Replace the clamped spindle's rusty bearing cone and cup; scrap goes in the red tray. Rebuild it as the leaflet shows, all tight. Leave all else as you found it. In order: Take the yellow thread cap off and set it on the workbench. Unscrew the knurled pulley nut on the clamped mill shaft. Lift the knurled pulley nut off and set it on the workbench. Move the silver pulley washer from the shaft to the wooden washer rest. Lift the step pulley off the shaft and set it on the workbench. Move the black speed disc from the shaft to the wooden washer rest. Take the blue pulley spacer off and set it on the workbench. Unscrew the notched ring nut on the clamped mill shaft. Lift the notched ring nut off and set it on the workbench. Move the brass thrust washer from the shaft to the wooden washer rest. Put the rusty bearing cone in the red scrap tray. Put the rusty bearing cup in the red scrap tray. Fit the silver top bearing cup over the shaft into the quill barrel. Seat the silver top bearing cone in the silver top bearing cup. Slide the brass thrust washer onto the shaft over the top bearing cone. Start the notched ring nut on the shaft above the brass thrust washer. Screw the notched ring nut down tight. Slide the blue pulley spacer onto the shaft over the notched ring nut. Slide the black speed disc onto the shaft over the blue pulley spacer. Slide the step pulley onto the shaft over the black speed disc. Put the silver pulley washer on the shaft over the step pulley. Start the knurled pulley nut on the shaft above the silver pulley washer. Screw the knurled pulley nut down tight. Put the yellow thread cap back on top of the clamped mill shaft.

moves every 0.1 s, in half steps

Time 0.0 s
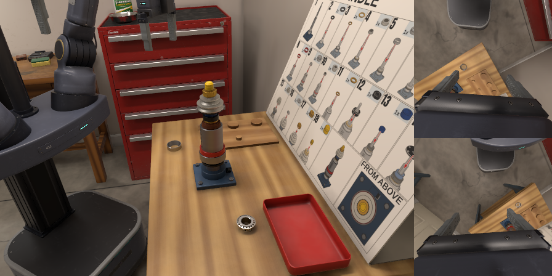C531 R410530395500600500547500588110e334489404 L464555472500600500547500588110e412491530

R498498501 L498498501
R498494501 L498494501
R498480501e500482500 L498480501e502482499
R498464501e500464500 L498464501e500464500
R498452501e502456499 L498452501e500456500
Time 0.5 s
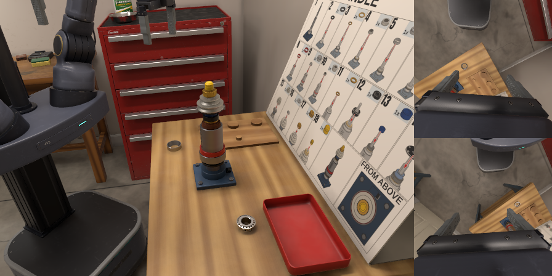C531 R410525395500600500547500588110e334486404 L464549472500600500547500588110e412487530

R498446501e504458499 L498446501e500458500
R498450501e502458499 L499450503e500458500
R496456501e500458500 L498456501e499458498
R497466503e498458501 L498466501e502458499
R498482501e498468501 L498482501e502468499
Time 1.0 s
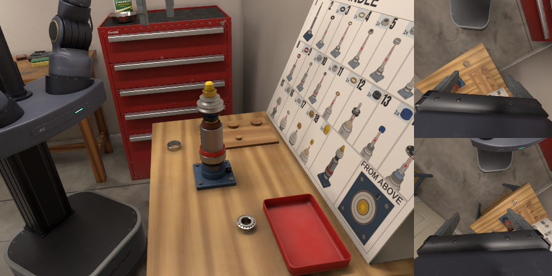C531 R410514395500600500547500588110e334474404 L464538472500600500547500588110e411475530

hold
R498498501
hold
hold
hold
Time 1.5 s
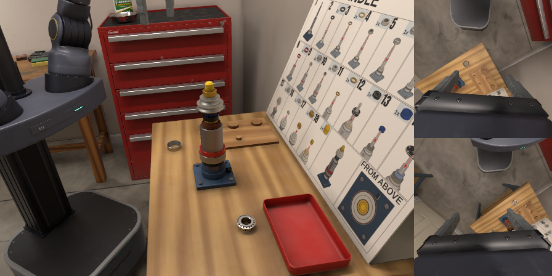C531 R410513395500600500547500588110e334472404 L464538472500600500547500588110e412474529

B503498504
B508495515
B516490528
B524486541
B532482552
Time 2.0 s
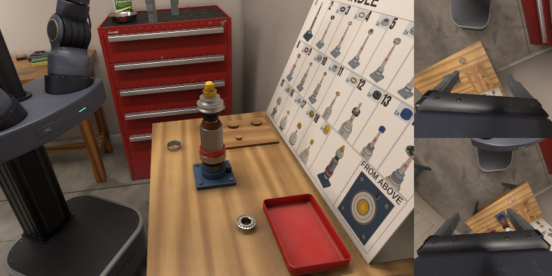C531 R420513395500600500540500592110e344472397 L468538475500600500540500592110e412474528

B537480561
B541478568
B544476574
B545476575
B546476576
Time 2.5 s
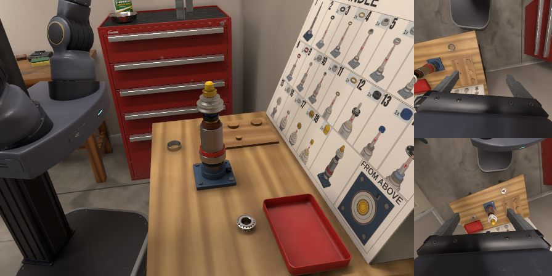C531 R460513398500600500512500599110e382472380 L484538489500600500512500599110e414474524

B543477572
B539478567
L494496502 B535480560
B530483550
B523487538
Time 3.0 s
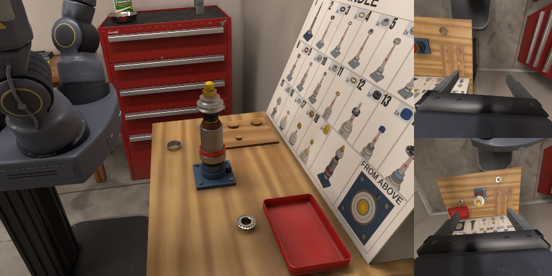C531 R488513407500600500491500600110e419472373 L492538501500600500491500600110e416474521

B515491526
B507496513
hold
hold
hold
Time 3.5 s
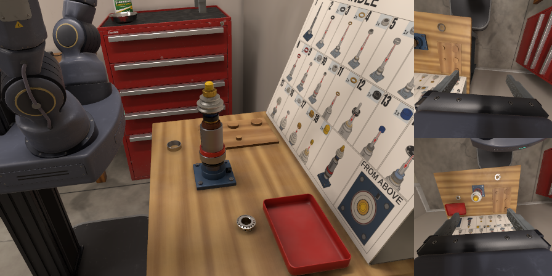C531 R493513411500600500486500599110e427472373 L492538505500600500486500599110e416474521

hold
hold
hold
hold
R503500486500500500460
R510504472500500500460
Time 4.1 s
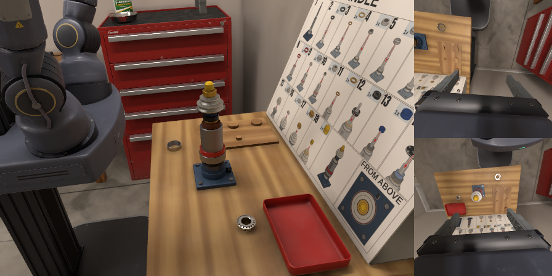C531 R494513411500600500486500599110e427472373 L493538505500600500486500599110e416474521

R515520462500500500460
R516538459
R510564470500502500460
R503586486499502498460
R499594498499500498460
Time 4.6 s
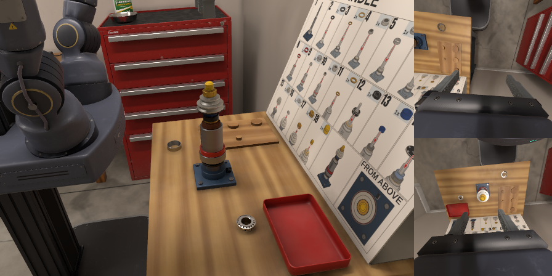C531 R498527402500600500487500599061e426473371 L493538505500600500486500599110e416474521

R497596499500500500469
R497592499
R497584499
R498562501
R498540501
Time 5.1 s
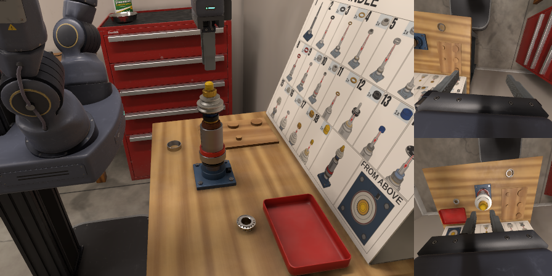C531 R498551402500600500487500599030e428473371 L493538505500600500486500599110e416474521

R498518501
hold
hold
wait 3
R496500500
R496498500
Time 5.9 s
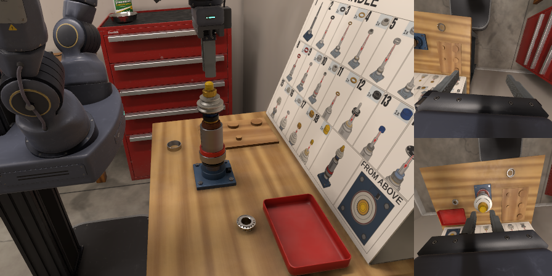C531 R498553402500600500487500599030e429473371 L493538505500600500486500599110e416474521

hold
hold
hold
R496508500
R496518500
R496524500
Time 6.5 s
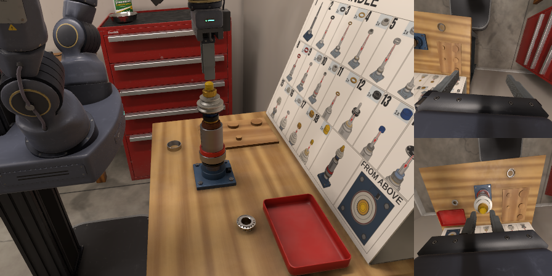C531 R497555402500600500487500599030e429473371 L493538505500600500486500599110e416474521

R496524500
R498524501
R498518501
R497510499
hold
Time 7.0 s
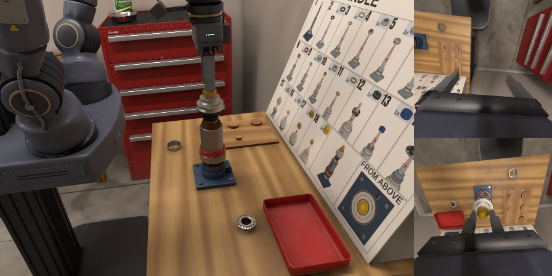C531 R497561402500600500487500599030e431474372 L493538505500600500486500599110e416474521

hold
R498498501500500500470
hold
hold
hold
hold
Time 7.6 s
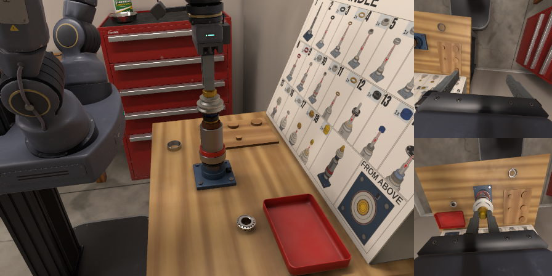C531 R497561402500600500487500599017e431474372 L493538505500600500486500599110e416474521

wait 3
R498490501
R498480501
R498468501
R495466504
R489464522
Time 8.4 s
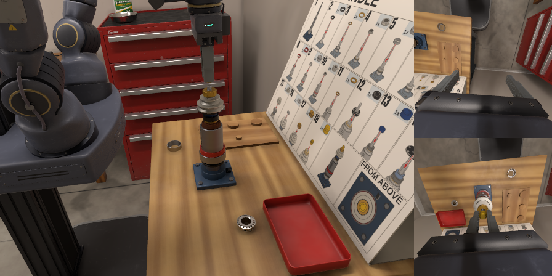C531 R497555402500600500487500599017e429473371 L493538505500600500486500599110e416474521

R481466544
R468480571
R459500587
R461530587
R468560571
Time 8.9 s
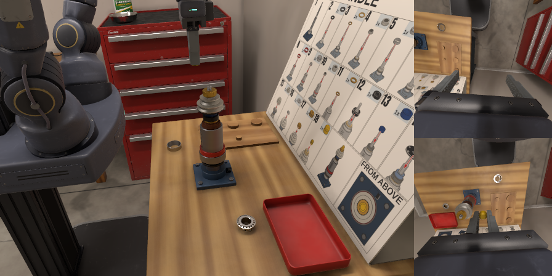C531 R489554420500600499487501599017e430473375 L493538505500600500486500599110e416474521

R481586540
R491604514
R496610501
R497614499
R497614499
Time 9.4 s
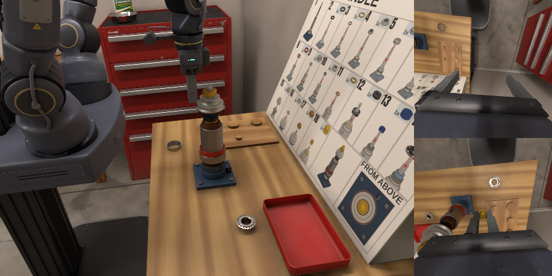C531 R486581426499600500487500599017e443476381 L493538505500600500486500599110e416474521

R499608498
R497610499
R497610499
R497592499
R497576499
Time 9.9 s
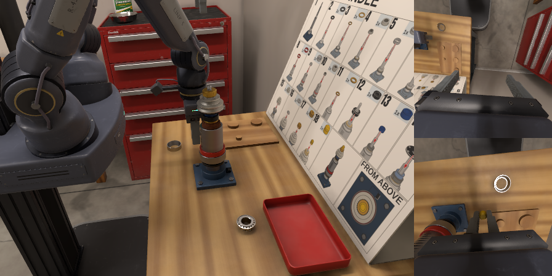C531 R486608426499600500487500599017e462486392 L493538505500600500486500599110e416474521

R498554501
R500532500499500498517
R499514498
hold
hold
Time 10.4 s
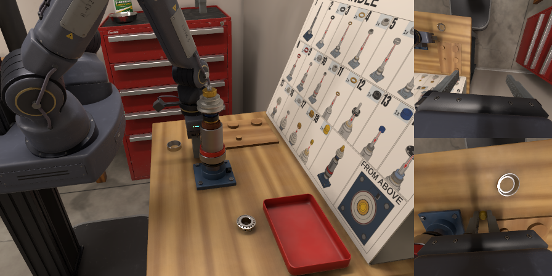C531 R486619426500600499487501599025e467490397 L493538505500600500486500599110e416474521

hold
hold
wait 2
R498482501502506499500
R498460501502510499500e478480472
R497432499500512500500
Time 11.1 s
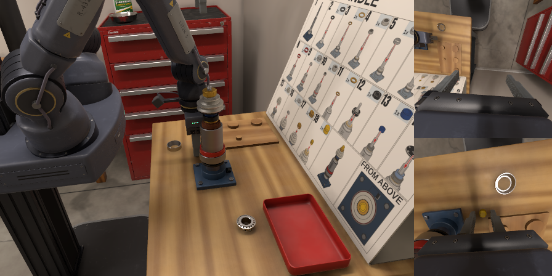C531 R486615426500600500491500600034e464488395 L493538505500600500486500599110e416474521

R499408498498512501508
R498394501500506500500
R498390501500498500500
R499392498500494500500
R500388500500494500500
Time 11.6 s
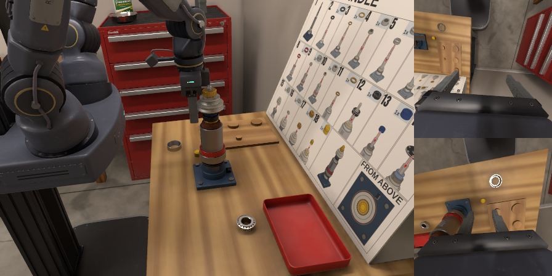C531 R487588426501600500494500600042e446477383 L493538505500600500486500599110e416474521

R498388501500492500500
R498390501501492502500
R501398493
R505410485498504501500
R507434480498518501500
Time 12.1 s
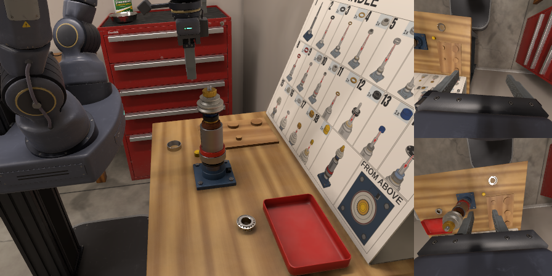C531 R487559424500600500491500600042e432473376 L493538505500600500486500599110e416474521

R510462477500530500500
R514478471500536500500
R514484464500538500500
R514488460500538500500
R515494457500538500500
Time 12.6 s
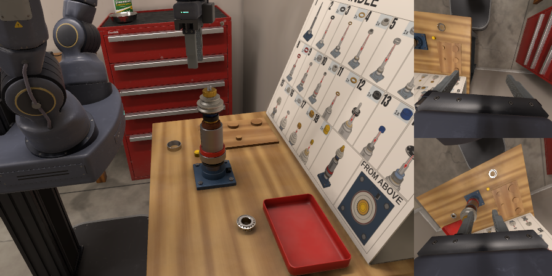C531 R491553416500600500523500597042e428472374 L493538505500600500486500599110e416474521

R518498458500538500500
R517498461499538498500
R513500462499538498500
R511504468500536500500
R511510474500536500500
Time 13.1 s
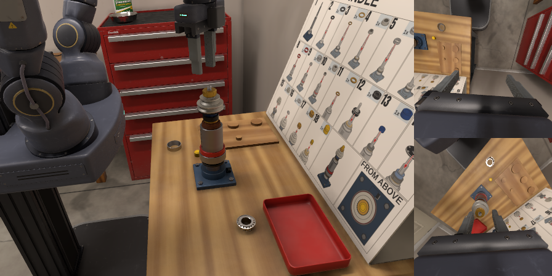C531 R495553406500600500553500585042e427472373 L493538505500600500486500599110e416474521

R509514479498538501500
R504520483498538501500
R502524488500538500500
R500526494499538498500
R497524499499536498500
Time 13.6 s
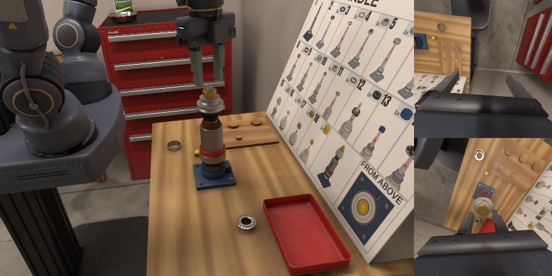C531 R497559402500600500581500558042e430473373 L493538505500600500486500599110e416474521

R498520501500536500500
R498516501500538500500
R498514501500538500500
R498512501500536500500
R498510501500536500500
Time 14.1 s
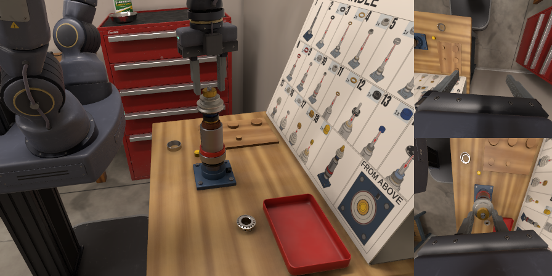C531 R497563402500600500595501530042e431473375 L493538505500600500486500599110e416474521

R496508501499536498500
R497504499501522497500
hold
R497498499500500500500
R498498501500500500460
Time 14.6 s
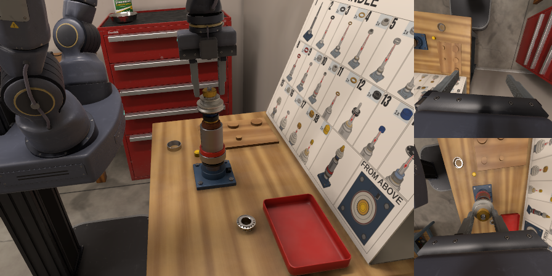C531 R497565402500600500599500510042e431473375 L493538505500600500486500599110e416474521

R498498501500500500460
R498498501500500500460
hold
R498500501500500500465
hold
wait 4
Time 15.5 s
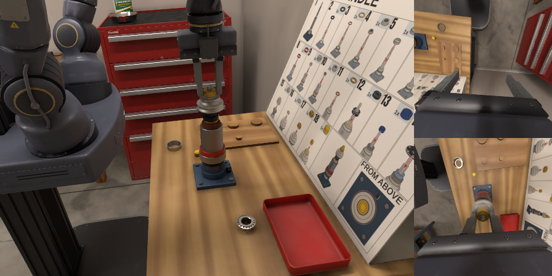C531 R497565402500600500599500510029e431473375 L493538505500600500486500599110e416474521

R497500499500456500500
R497500499500412500500
R497500499500396500500
R497500499500394500500
R497500499500394500500
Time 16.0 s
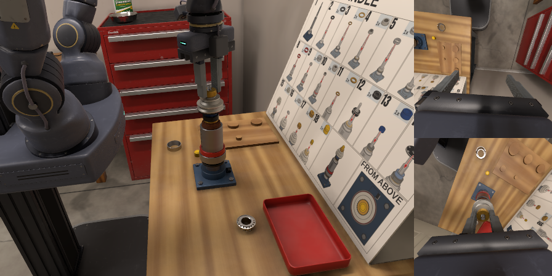C531 R497565402500600500569500573029e432473374 L493538505500600500486500599110e416474521

R498500501500396500500
R498500501500394500500
R498500501500394500500
R498500501500394500500
R498500501500394500500
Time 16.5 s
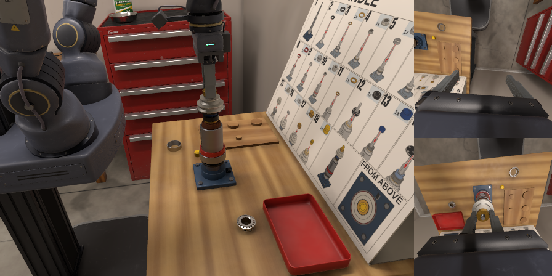C531 R497564402500600500478500597029e432474372 L493538505500600500486500599110e416474521

R498500501500394500500
R498500501500396500500
R498500501500394500500
R498498501500396500500
R498498501500394500500
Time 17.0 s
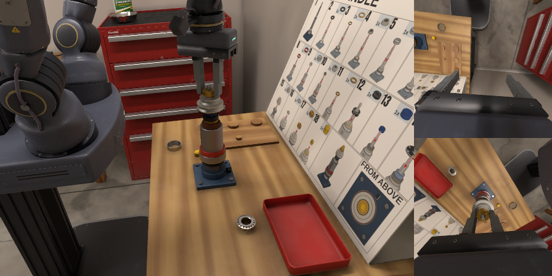C531 R497564402500600500407500536029e433475370 L493538505500600500486500599110e416474521

R498498501500394500500
R498498501500392500500
R496498501500392500500
R496498501500396500500
R496498501500394500500
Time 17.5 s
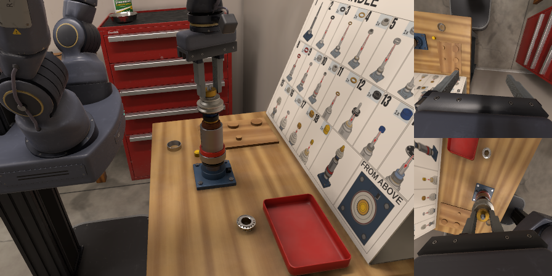C531 R497564402500600500419500441029e433475368 L493538505500600500486500599110e416474521

R496498501500396500500
R496498501500394500500
R496498501500394500500
R496498501500400500510
R496500501500438500508
